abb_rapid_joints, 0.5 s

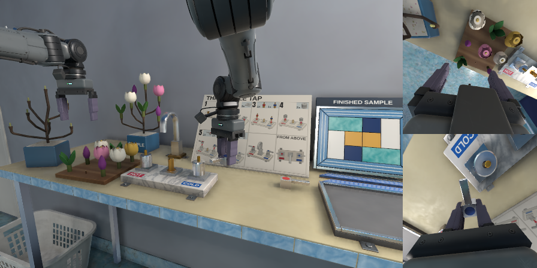R joints -10 10 9 87 -41 -74 81, 340 -322 77, 0 -1 -100, 76 65 0, 30. L joints -6 1 -11 103 -2 -97 13, 389 172 196, 0 0 -100, 0 -100 0, 94. Torso joints 708. Base. Camera -267 -299 275, 98 9 -20, 9 -100 0
T_ROB_R: MoveAbsJ [-10.4,9.6,9.3,86.7,-40.6,-73.8,81.1], vmax, fine, tool0;
T_ROB_R: g_MoveTo 29.7;
T_ROB_L: MoveAbsJ [-6.1,0.9,-11.2,103.4,-2.1,-97.3,13.3], vmax, fine, tool0;
T_ROB_L: g_MoveTo 94.0;
Set_torso [707.6];
Set_base [0.0,0.0,0.0];

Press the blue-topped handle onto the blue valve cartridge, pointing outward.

T_ROB_R: MoveAbsJ [-8.4,16.2,0.4,91.0,-64.8,-72.5,57.1], vmax, fine, tool0;
T_ROB_R: g_MoveTo 18.3;
